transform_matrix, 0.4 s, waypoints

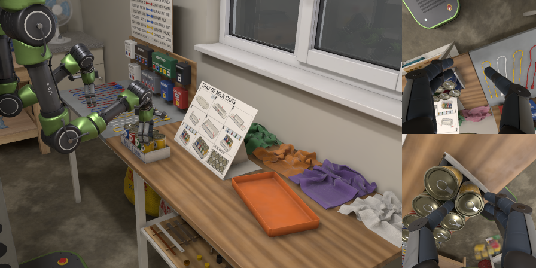R 512 -84 895, 0 0 -100, -70 -71 0, 55, tips 0 -37 145, 12 35 146, -12 36 146. L 399 215 994, 8 0 -100, 43 90 3, 56, tips 0 38 145, 12 -36 146, -12 -36 146. Base. Camera -198 -1521 1638, 51 75 -41, 83 -56 1
right matrix: 0.712 -0.703 0.000 0.512 -0.703 -0.712 0.000 -0.084 0.000 0.000 -1.000 0.895; gripper: 0.055; thumb: 0.000 -0.037 0.145; index: 0.012 0.035 0.146; middle: -0.012 0.036 0.146
left matrix: -0.897 0.434 0.079 0.399 0.436 0.900 -0.001 0.215 -0.071 0.034 -0.997 0.994; gripper: 0.056; thumb: 0.000 0.038 0.145; index: 0.012 -0.036 0.146; middle: -0.012 -0.036 0.146
base: 0.000 0.000 0.000

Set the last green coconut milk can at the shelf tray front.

right matrix: 0.712 -0.702 -0.001 0.486 -0.702 -0.712 0.000 -0.083 0.000 0.001 -1.000 0.980; gripper: 0.056
left gripper: 0.057
